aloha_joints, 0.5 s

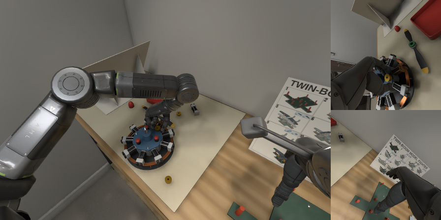R joints 114 50 -67 103 -103 98 -131, 528 -232 1074, 0 0 -100, 100 0 0, 96, tips 15 -12 123, 21 106 124, 4 106 125, -13 107 122, -28 104 102. L joints 126 8 -126 63 119 -116 143, 530 158 939, -23 -7 -97, 29 -96 0, 27, tips 13 -25 124, 24 -67 126, 6 -67 125, -10 -42 56, -22 -41 51. Torso joints 180. Base. Camera 282 -156 1398, 51 53 -68, 67 -74 -8
[2.204, 0.143, -2.199, 1.095, 2.078, -2.017, 2.488, 0.28, 0.013, -0.025, 0.124, 0.024, -0.067, 0.126, 0.006, -0.067, 0.125, -0.010, -0.042, 0.056, -0.022, -0.041, 0.051, 1.988, 0.868, -1.172, 1.795, -1.799, 1.710, -2.281, 1.00, 0.015, -0.012, 0.123, 0.021, 0.106, 0.124, 0.004, 0.106, 0.125, -0.013, 0.107, 0.122, -0.028, 0.104, 0.102, 0.180, 0.000, 0.000, 0.000]

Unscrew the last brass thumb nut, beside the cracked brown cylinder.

[2.327, 0.261, -2.152, 1.511, 1.752, -1.743, 2.016, 0.29, 0.014, -0.025, 0.124, 0.024, -0.068, 0.126, 0.006, -0.067, 0.125, -0.010, -0.040, 0.064, -0.021, -0.039, 0.056, 1.994, 0.865, -1.170, 1.793, -1.797, 1.716, -2.281, 1.00, 0.015, -0.012, 0.123, 0.021, 0.106, 0.124, 0.004, 0.106, 0.125, -0.013, 0.107, 0.122, -0.028, 0.104, 0.102, 0.178, 0.000, 0.000, 0.000]
